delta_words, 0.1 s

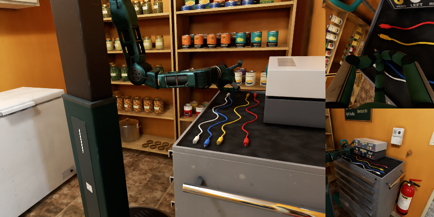R 313 260 1069, 64 59 49, -33 79 -53, 3, tips 0 -4 148, 11 7 152, -10 6 152. Base. Camera 1272, -2 30 95, 100 5 0

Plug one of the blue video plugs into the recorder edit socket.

R right 1 up 4 near 15 tipaway 3 cw 10 tipright 4 close 3t500502499i486492492m514492492 B500500500
